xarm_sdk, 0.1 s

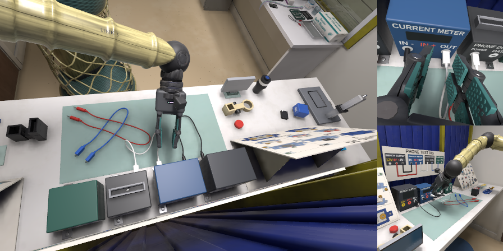R 869 -210 916, 51 -52 -68, -73 -68 -2, 32. Base. Camera 980 -389 1426, -17 45 -88, 73 65 20
arm.set_servo_cartesian([869.4, -210.2, 915.5, -178.6, -46.8, -47.9])
arm.set_gripper_position(239)
base.move(0.0, 0.0, 0.0)

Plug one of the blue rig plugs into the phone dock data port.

arm.set_servo_cartesian([832.6, -249.5, 915.2, -179.2, -41.8, -53.0])
